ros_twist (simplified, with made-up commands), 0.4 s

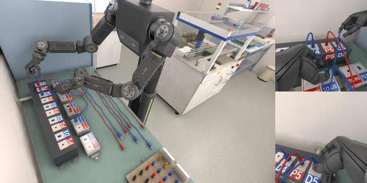R 576 -277 135, -2 68 -74, 100 -1 -3, 12, tips 14 22 105, 14 55 105, 6 38 58, -8 34 52, -18 33 46. L 473 -164 94, 0 -68 -74, -100 -4 4, 13, tips 13 -21 104, 13 -58 105, 6 -36 61, -8 -34 55, -18 -33 50. Base. Camera 611 612 743, -56 -53 -64, -77 61 18

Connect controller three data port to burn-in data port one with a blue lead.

right_twist: {linear: {x: -0.035, y: -0.078, z: 0.061}, angular: {x: -0.46, y: -0.04, z: -0.05}}
right_gripper: {position: 0.013}
right_thumb: {thumb_x: -0.003, thumb_y: 0.001, thumb_z: 0.000}
right_index: {index_x: 0.000, index_y: 0.000, index_z: 0.000}
right_middle: {middle_x: -0.001, middle_y: -0.001, middle_z: 0.006}
right_ring: {ring_x: 0.000, ring_y: 0.000, ring_z: 0.005}
right_little: {little_x: -0.001, little_y: 0.000, little_z: 0.007}
left_twist: {linear: {x: -0.058, y: 0.129, z: 0.102}, angular: {x: -0.17, y: -0.57, z: -0.02}}
left_gripper: {position: 0.013}
left_thumb: {thumb_x: 0.000, thumb_y: 0.000, thumb_z: 0.000}
left_index: {index_x: 0.000, index_y: 0.000, index_z: 0.000}
left_middle: {middle_x: 0.000, middle_y: 0.000, middle_z: 0.000}
left_ring: {ring_x: 0.000, ring_y: 0.000, ring_z: 0.000}
left_little: {little_x: 0.000, little_y: 0.000, little_z: 0.000}
cmd_vel: {linear: {x: 0.000, y: 0.000}, angular: {z: 0.000}}
